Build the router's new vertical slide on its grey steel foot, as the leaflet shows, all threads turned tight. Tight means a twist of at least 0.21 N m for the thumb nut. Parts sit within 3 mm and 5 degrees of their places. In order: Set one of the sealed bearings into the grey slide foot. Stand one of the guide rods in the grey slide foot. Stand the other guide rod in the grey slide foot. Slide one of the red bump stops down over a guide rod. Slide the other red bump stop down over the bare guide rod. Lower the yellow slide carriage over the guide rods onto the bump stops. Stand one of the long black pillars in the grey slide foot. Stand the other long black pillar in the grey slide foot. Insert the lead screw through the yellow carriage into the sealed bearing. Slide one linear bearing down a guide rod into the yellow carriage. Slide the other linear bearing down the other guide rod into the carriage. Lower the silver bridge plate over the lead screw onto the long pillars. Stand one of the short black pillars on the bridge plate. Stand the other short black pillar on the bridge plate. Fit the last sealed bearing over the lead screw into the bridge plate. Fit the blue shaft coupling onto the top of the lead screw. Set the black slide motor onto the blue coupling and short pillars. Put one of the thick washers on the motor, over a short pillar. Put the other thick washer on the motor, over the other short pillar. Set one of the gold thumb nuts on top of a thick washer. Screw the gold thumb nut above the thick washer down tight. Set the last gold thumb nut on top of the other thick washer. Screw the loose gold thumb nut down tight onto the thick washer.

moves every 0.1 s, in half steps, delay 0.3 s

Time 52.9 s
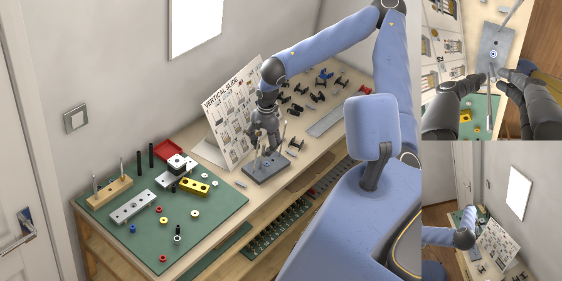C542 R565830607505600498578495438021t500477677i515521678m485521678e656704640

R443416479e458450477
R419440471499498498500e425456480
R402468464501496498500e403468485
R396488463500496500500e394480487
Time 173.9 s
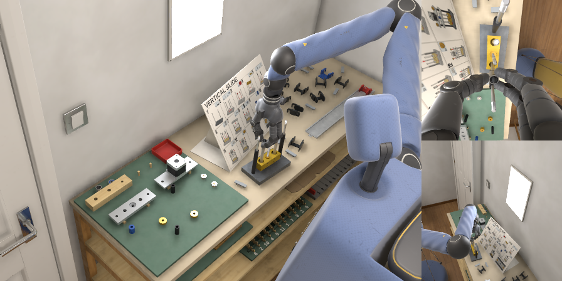C542 R565825609499600495566497425008t500484676i515515678m485516678e667707639

R499550496e495546517
R501538498e502550517
R501528498e505544514
R501524496
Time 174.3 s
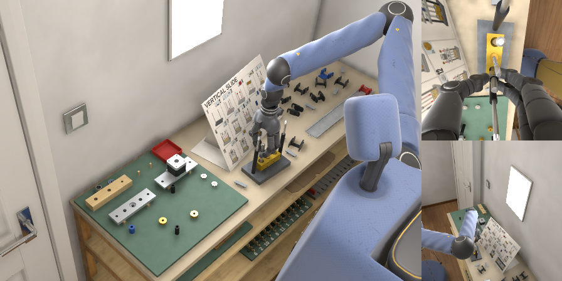C542 R565838609499600495566497425008t500484676i515515678m485516678e663712642

R499520496
R501514496
hold
hold
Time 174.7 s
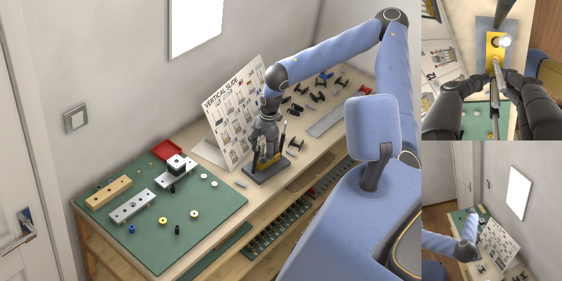C542 R565844609499600495566497425007t500485676i515514677m485514677e662720645

R501498498
hold
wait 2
Rm500496499
Rt500504498i500497499m500498499
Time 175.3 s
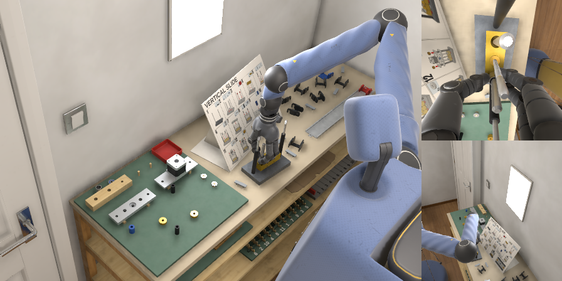C542 R565846609499600495566497425007t500485676i515515677m485514677e662721645

Rt500499499i500501500m500502500
Rt500494501i500505501m500506501
Rt500494501i500505501m500506501
Rt500494501i500506501m500506501
Rt500497500i500506501m500503500
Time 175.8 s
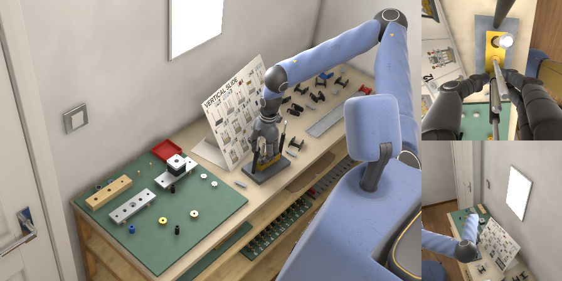C542 R565846609499600495566497425009t500484676i515515677m485515677e662721645

Ri500506501m500501500
Ri500506502
Rt500501500
hold
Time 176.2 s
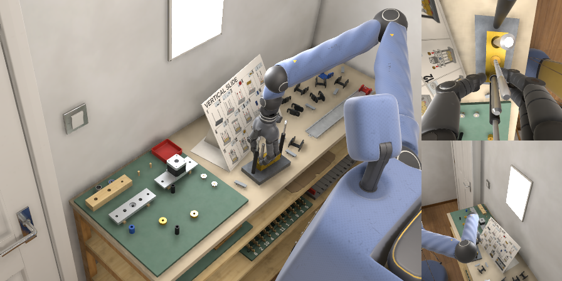C542 R565846609499600495566497425020t500478677i515519677m485521678e662721645

hold
hold
R501478496t500496500i500508501m500503500
R499452496
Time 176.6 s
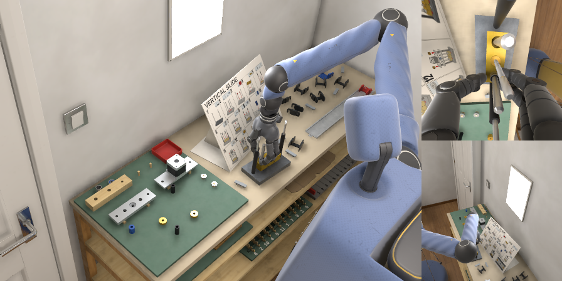C542 R565846609499600495566497425020t500478677i515521678m485521678e662721645

R499424498i500503500
R501404498i500498499e525460482
R501390496e527450476
R499388496e523450475
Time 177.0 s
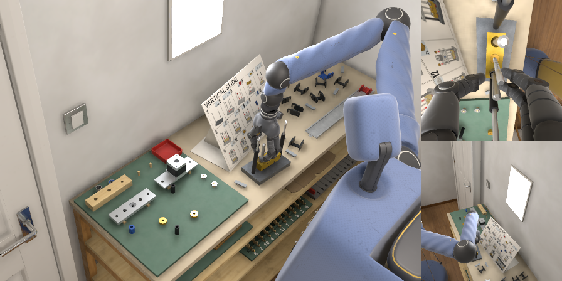C542 R565839609498600495566497425028t500475677i515527679m485523678e664719644

R493390496501502498500
R481392493501506498500i500499500e500448477
R456406487501514498500e473424470
R429426479500524500500e443422471
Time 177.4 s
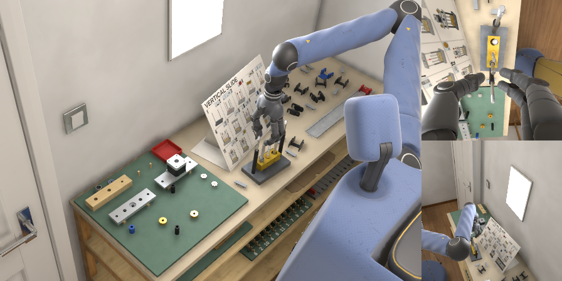C542 R565816609498600495566498425028t500474677i515525678m485524678e669709640

R408454474502530501500e420446483
R397478473501534502500e407470492
R394496472501534502500e402484497
R395504473501536502500e400490497
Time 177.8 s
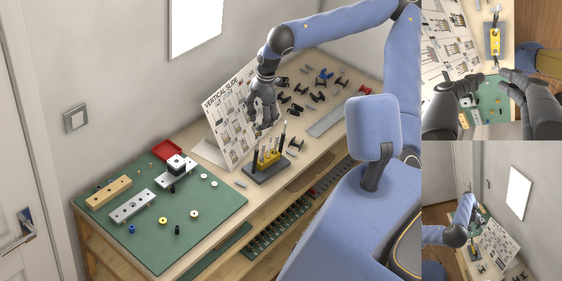C542 R554798606497600496555498417027t500474677i515524678m485524678e663694633

R396510471501536504500e402500497
R394512471500534506500e402508497
R394518471500534506500e402512495
R395520473501536504500
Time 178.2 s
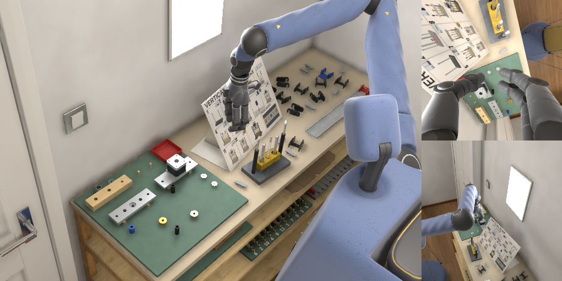C542 R531798601496600498532499405027t500474677i515524678m485524678e640687631

R397524473501534504500
R397528473500534506500
R397530473502534507500e406526486
R397532473500534506500e404526479
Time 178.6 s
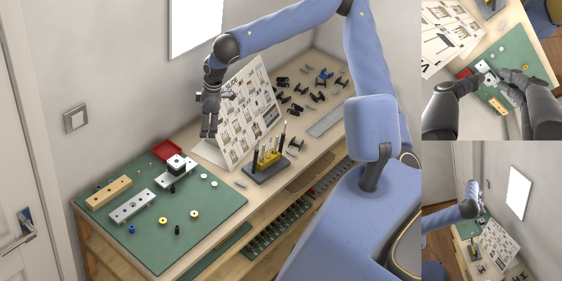C542 R508802596494600500506500400027t500474677i515524678m485524678e617688629

R398530472500534506500e406530480
R399532474500534506500e408536478
R397532473500534506500e410540475
R397532473500534506500e409542470
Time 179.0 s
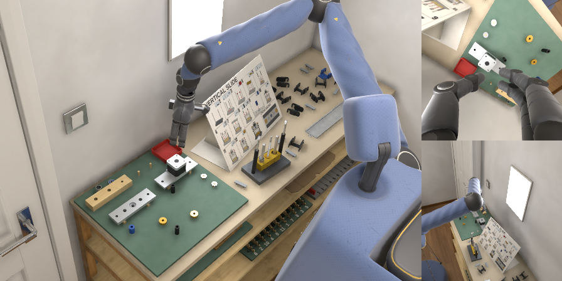C542 R485809590491600502481500402027t500474677i515524678m485524678e595692625

R397532473500534508500e413542469
R399532474500534508500
R399532476500534508500
R399532476498532508500
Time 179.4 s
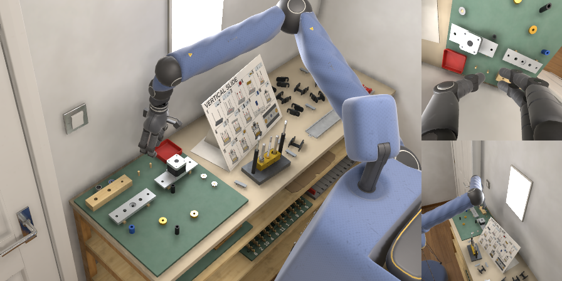C542 R463816585489599504457499410027t500474677i515524678m485524678e574699618

R399534474498532508500e417550452
R401538474500534506500
R403544475500532506500
R410554479500530508500
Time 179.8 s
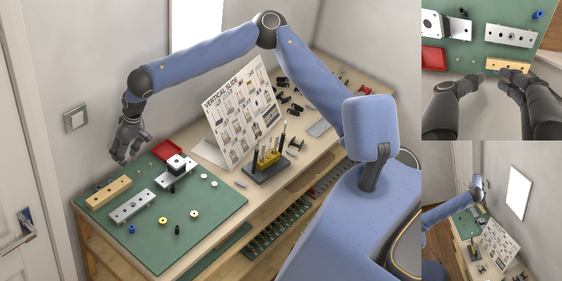C542 R441824580486599505436495423027t500474677i515524678m485524678e556708609

R427568485500524508500
R447574488500518506500
R470564494501510504500e470552482
R490546497
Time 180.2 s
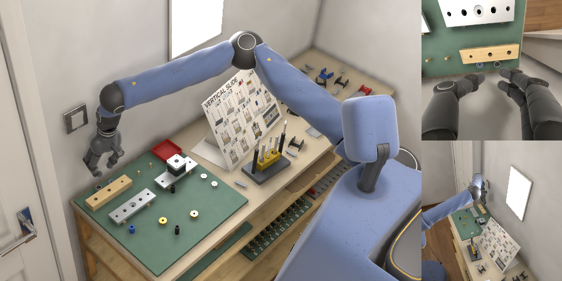C542 R421835575484598508421492440027t500474677i515524678m485524678e538720597

R500520500
hold
R502498501
hold
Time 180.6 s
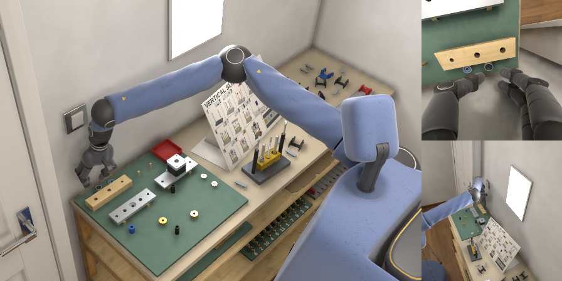C542 R415847574483598509417491445027t500474677i515524678m485524678e531730592

hold
hold
hold
R502500499
hold
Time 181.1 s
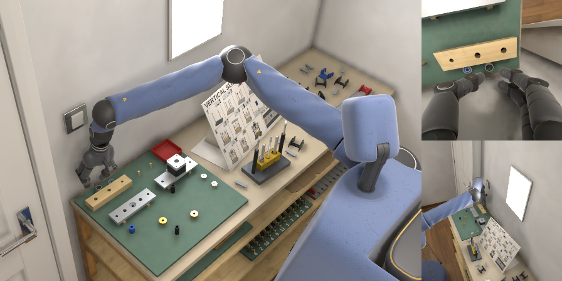C542 R415847574483598509417490445027t500474677i515524678m485524678e532731593

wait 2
R502516499
R504534501
R502540501
R500530500499500502500
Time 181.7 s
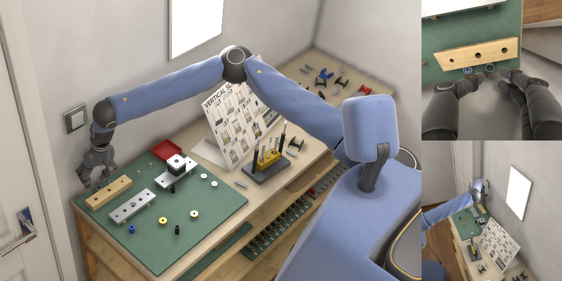C542 R415847574483598509417490445027t500474677i515524678m485524678e532731593

R501516496
hold
hold
hold
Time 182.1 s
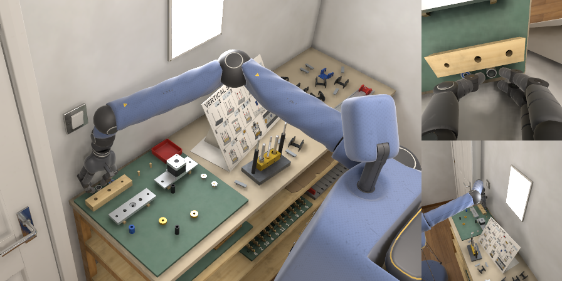C542 R415855575482598509417490445027t500474677i515524678m485524678e531736594

Rt500504500i500496500m500496500
Rt500505500i500495500
Rt500505500m500495500
Rt500505500i500495500m500495500
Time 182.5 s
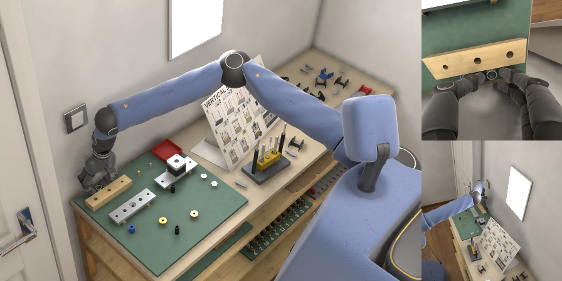C542 R416856574482598509417490445027t500474677i515524678m485524678e531736595

Rt500505500i500495500m500495500
Rt500505500m500495500
Rt500500499i500501500m500495500
Rt500499499m500495500
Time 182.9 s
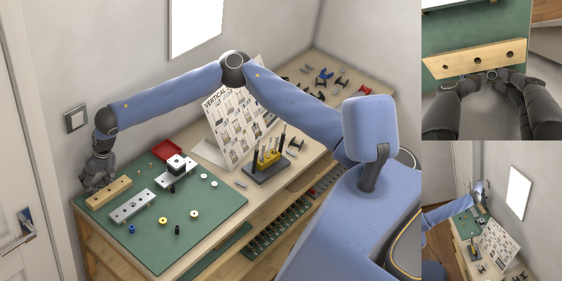C542 R416856575482598509417490445016t500480677i515519678m485518678e531737595

Rm500495500
Rm500495500
Ri500499500m500495500
Rt500501499i500498499m500499499
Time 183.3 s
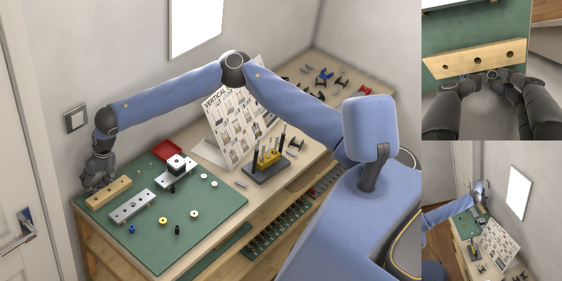C542 R416856575482598509417490445013t500481676i515519678m485513678e531736595

Rt500505499i500495499m500498499
Rt500504501i500495500m500498500
Rt500499501i500499500m500500501
Rt500501499i500497498m500498499
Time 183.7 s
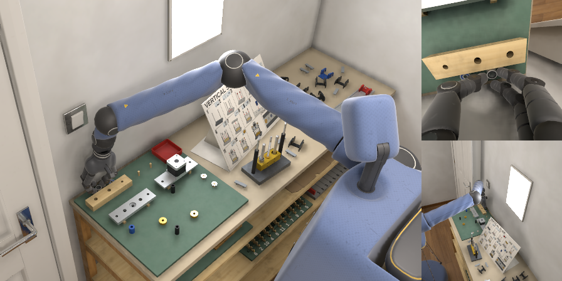C542 R416856575482598509417490445010t500481676i515519678m485508678e531737595

Ri500497498
Rt500505498i500495499m500496499
hold
Ri500495499
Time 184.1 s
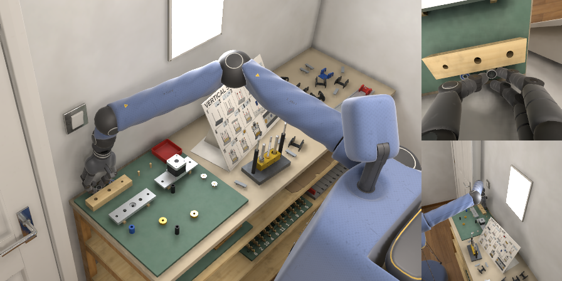C542 R415856575482598509417490445008t500482676i515518678m485507677e531736595

hold
Ri500494498
hold
Rt500504499m500499500
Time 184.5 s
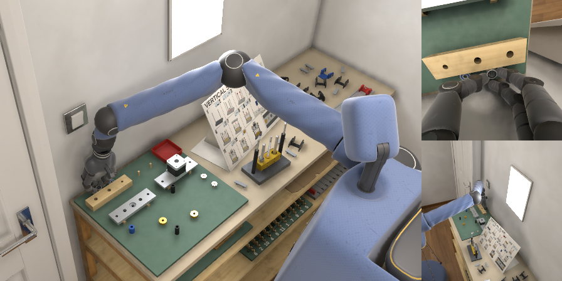C542 R415856575482598509417490445005t500483676i515517678m485503677e531736595

hold
hold
Ri500493498
Rt500505498m500499499
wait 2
R501472498m500499500
R503444497i500492497e502472494
R512414495t500505498e509450496
R525404492t500504499i500496499e521442506
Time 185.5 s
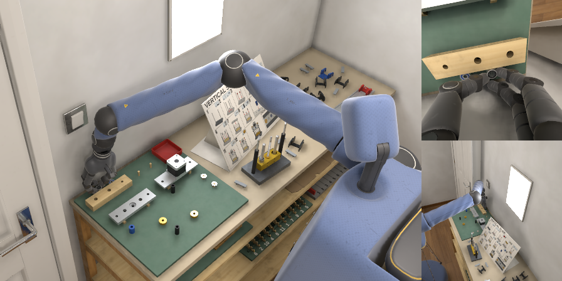C542 R415856575482598509417490445003t500484676i515517678m485502676e531736595

R552416489m500499499e539446527
R581444484t500498502i500502502m500505501e549458542
R561474489t500500502i500499502m500505502
Rt500501502
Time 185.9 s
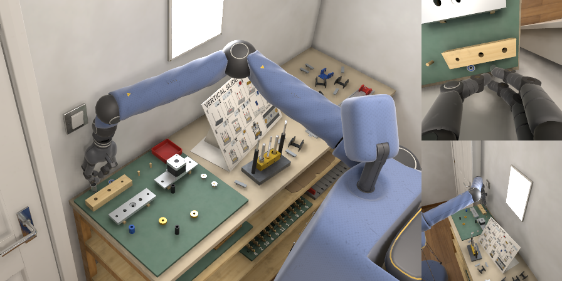C542 R418840574482598509417490445000t500488674i515510676m485502676e535726596

R499502496t500503501i500496501m500502501
R497500495500500500500t500499500i500502500m500505500
R494500498502496501500t500490500i500511500m500513500
R485506502504492501500t500485500i500516500m500517500
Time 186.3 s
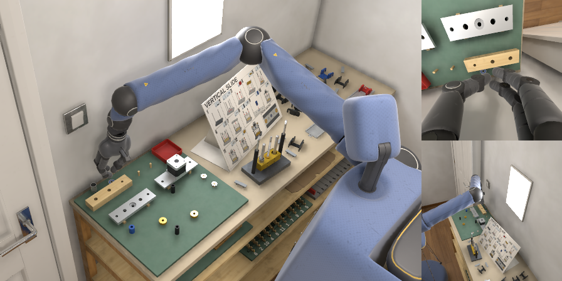C542 R429833572481598509417489445000t500488676i515510678m485506678e543719602

R474518504504488499500i500513500
R468526504506486500500
R464530505506486502500
R466530506506486502500
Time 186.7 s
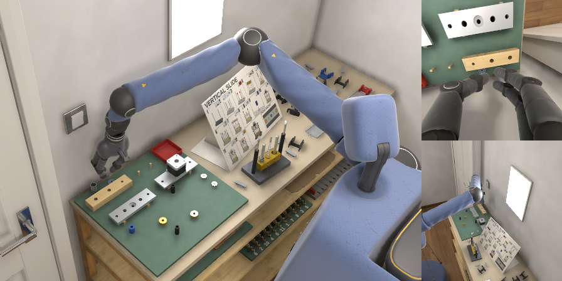C542 R427834573481598509419490442013t500481677i515517678m485516678e542720601

R468530504506484500500
R468528504506484500500
R470526503506488502500
R474522504506490502500
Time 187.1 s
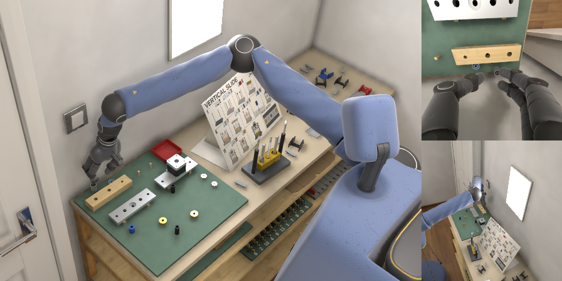C542 R420840574480597511425492434027t500474677i515524678m485524678e537724597

R483516502504492501500
Re490506489
hold
hold
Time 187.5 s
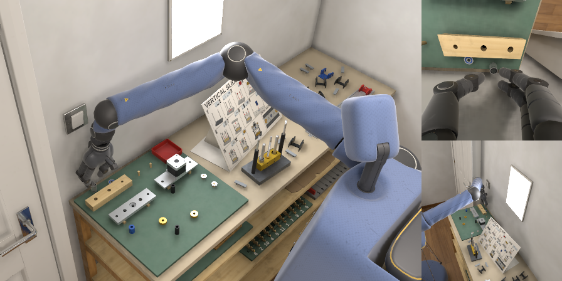C542 R413847576480597513433496426027t500474677i515524678m485524678e532728592

R502512499
R503526497
R503532497
R501530496
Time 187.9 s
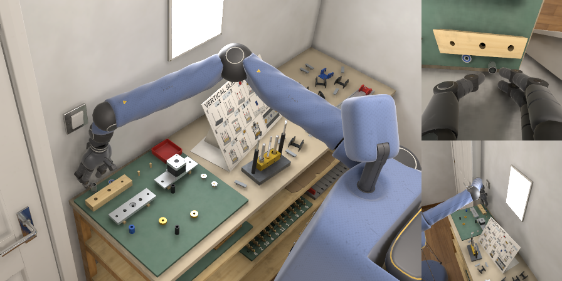C542 R412847576479597513434496425027t500474677i515524678m485524678e531728591

R501526496
R501520498
R501508498
hold
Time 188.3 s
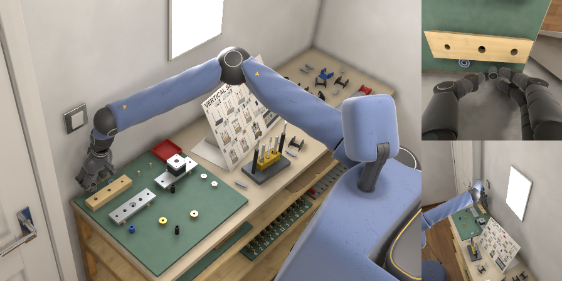C542 R413854576479597513434496425027t500474677i515524678m485524678e530732592

hold
hold
hold
hold
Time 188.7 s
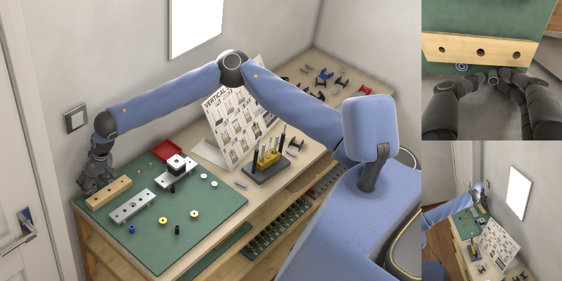C542 R413857576479597513434496425027t500474677i515524678m485524678e530734592

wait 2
Rt500505500i500495500m500495500
hold
Rt500505500i500495500m500495500
Rt500505500i500495500m500495500
Rt500505500i500495500m500495500
Rt500505500i500495500m500495500
Rt500505500i500495500m500495500
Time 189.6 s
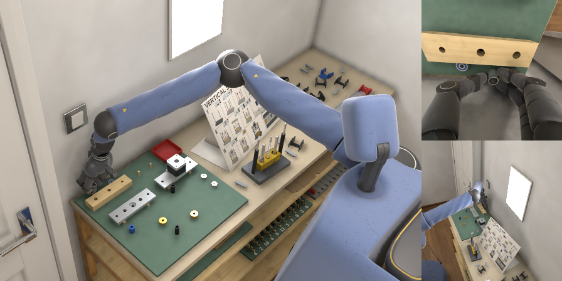C542 R413857576479597513434496425019t500479677i515520678m485520678e530734592

Rt500501499i500499499m500499499
Rt500504498i500497498m500497498
Rt500507497i500495498m500495498
Rt500508497i500494498m500495498
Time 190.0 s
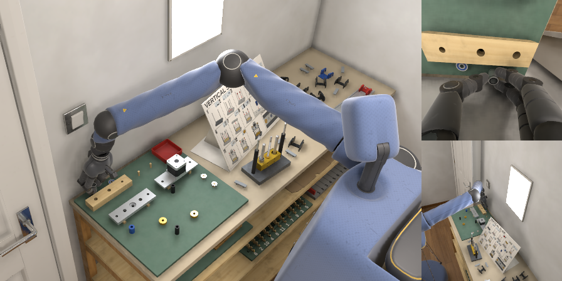C542 R413857576479597513434496425010t500483677i515516679m485516679e530734592

Rm500495498
Ri500494498
Rt500507497m500495498
hold
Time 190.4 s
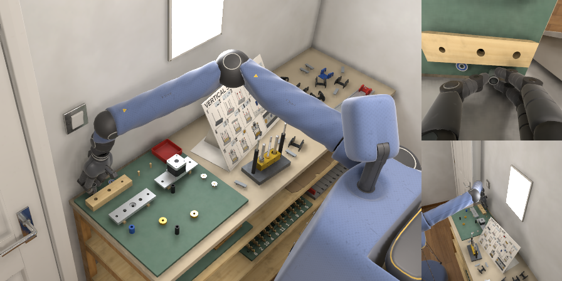C542 R413857576479597513434496425008t500484676i515515678m485515678e530734592

R501484496
R503462497
R522444493e515460506
R555438485e534452527
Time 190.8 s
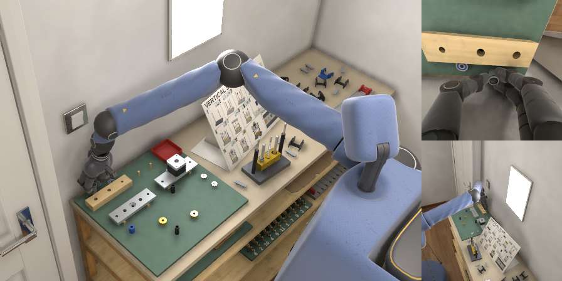C542 R413857576479597513434496425008t500484676i515515678m485515677e530734592

R584450480e549454544
R601470478
R605486478
R607498476501500498500
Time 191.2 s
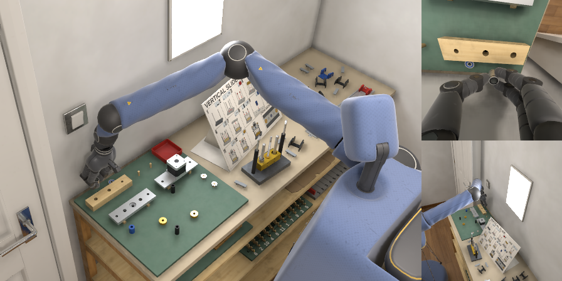C542 R418847574479597513434496425008t500485676i515515678m485515677e535726595

R606502474e551486544
R606502474e548486539
R606502474e546490537
R604504475e544494536
